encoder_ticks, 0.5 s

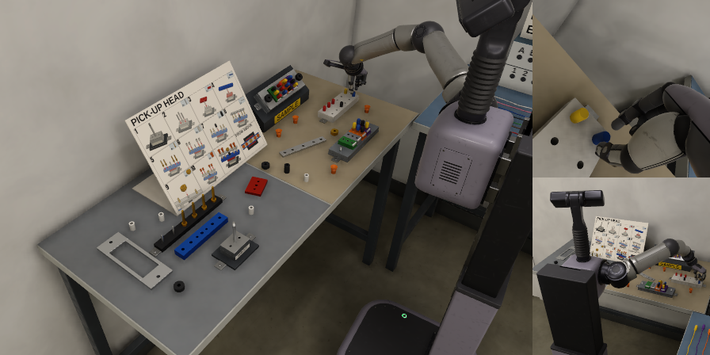R joints 118 46 18 67 93 63 -69, 516 -499 904, 0 0 -100, -9 -100 0, 10, tips 13 24 105, 12 55 106, 5 37 62, -9 34 55. Torso joints 785. Base. Camera -48 1016 1833, 40 -64 -65, -85 -53 0
3386,2571,2252,2808,3103,2769,1264,10,13,24,105,12,55,106,5,37,62,-9,34,55,785,0,0,2048

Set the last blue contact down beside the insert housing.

3357,2566,2256,2798,3100,2750,1278,9,13,26,105,13,53,106,5,36,62,-9,34,55,785,0,0,2048
